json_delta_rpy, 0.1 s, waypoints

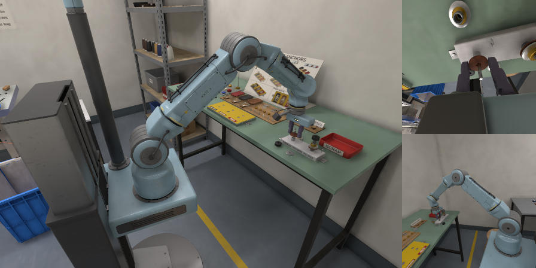R 655 4 909, 0 0 -100, 20 -98 0, 32. Base. Camera 24 -607 1386, 29 81 -52, 93 -36 -3

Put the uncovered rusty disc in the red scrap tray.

{"arm": {"position": {"x": 9.1, "y": -3.5, "z": 37.4}, "rotation": {"roll": 0.2, "pitch": 0.1, "yaw": 0.2}, "grip": 0.38}}
